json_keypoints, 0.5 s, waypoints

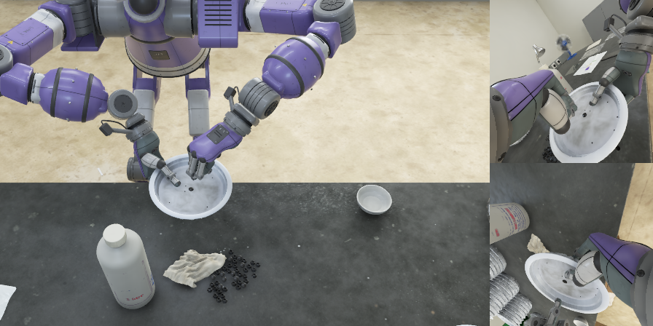R 535 93 100, 62 78 -10, 6 -18 -98, 0, tips 16 41 123, 21 55 125, 5 54 124, -12 52 121. L 547 144 148, 22 -28 -93, -61 71 -36, 0, tips 21 -44 80, 18 -48 125, 6 -44 74, -10 -40 67. Camera 1236 244 1003, -65 1 -76, 0 100 1
{"right": {"points": [460.5, -0.6, 112.6, 534.2, 94.6, 110.1, 535.5, 90.9, 90.5], "thumb": [16.0, 41.0, 122.5], "index": [21.0, 54.6, 124.9], "middle": [5.3, 53.7, 123.6], "ring": [-12.4, 51.5, 120.7]}, "left": {"points": [521.1, 177.9, 260.3, 540.8, 151.0, 144.6, 553.0, 136.8, 151.7], "thumb": [20.9, -44.5, 80.0], "index": [17.6, -48.3, 124.8], "middle": [6.3, -43.5, 74.1], "ring": [-9.9, -39.9, 66.6]}}

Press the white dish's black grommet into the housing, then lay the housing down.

{"right": {"points": [460.6, -0.7, 112.7, 534.4, 94.5, 110.4, 535.7, 90.9, 90.8], "thumb": [17.8, 81.2, 96.4], "index": [18.1, 20.8, 102.5], "middle": [4.8, 45.5, 119.5], "ring": [-10.5, 45.2, 118.0]}, "left": {"points": [537.6, 166.5, 235.5, 543.7, 143.0, 117.6, 556.5, 128.5, 122.8], "thumb": [21.5, -45.0, 80.1], "middle": [6.2, -43.3, 74.1], "ring": [-9.8, -39.7, 67.3]}}
